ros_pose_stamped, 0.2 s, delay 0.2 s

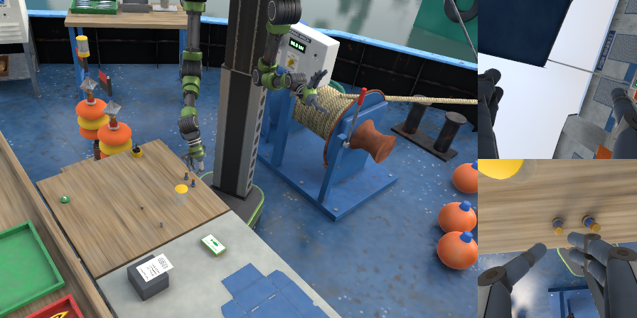R 509 48 902, -1 -3 -100, -42 -91 3, 25, tips 0 -22 146, 12 20 147, -12 21 146. L 402 524 1431, 59 55 59, 43 40 -81, 126, tips 0 75 145, 12 -74 147, -12 -74 147. Base. Camera 1811 741 2178, -73 -27 -63, -42 90 10
right_pose: {position: {x: 0.5086, y: 0.0481, z: 0.9023}, orientation: {x: 0.976, y: -0.217, z: -0.003, w: 0.016}}
right_gripper: {position: 0.0253}
right_thumb: {thumb_x: 0.0000, thumb_y: -0.0217, thumb_z: 0.1458}
right_index: {index_x: 0.0115, index_y: 0.0204, index_z: 0.1465}
right_middle: {middle_x: -0.0115, middle_y: 0.0209, middle_z: 0.1465}
left_pose: {position: {x: 0.4022, y: 0.5241, z: 1.4307}, orientation: {x: -0.418, y: 0.181, z: -0.354, w: 0.817}}
left_gripper: {position: 0.1261}
left_thumb: {thumb_x: 0.0000, thumb_y: 0.0752, thumb_z: 0.1454}
left_index: {index_x: 0.0115, index_y: -0.0741, index_z: 0.1465}
left_middle: {middle_x: -0.0115, middle_y: -0.0741, middle_z: 0.1465}
base: {forward: 0.0000, left: 0.0000, turn_left: 0.000}

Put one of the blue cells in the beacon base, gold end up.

right_pose: {position: {x: 0.5094, y: 0.0481, z: 0.8917}, orientation: {x: 0.976, y: -0.217, z: -0.004, w: 0.017}}
right_gripper: {position: 0.0254}
right_thumb: {thumb_x: 0.0000, thumb_y: -0.0219, thumb_z: 0.1458}
right_index: {index_x: 0.0115, index_y: 0.0204, index_z: 0.1461}
right_middle: {middle_x: -0.0115, middle_y: 0.0206, middle_z: 0.1466}
left_pose: {position: {x: 0.4032, y: 0.5248, z: 1.4302}, orientation: {x: -0.418, y: 0.181, z: -0.354, w: 0.817}}
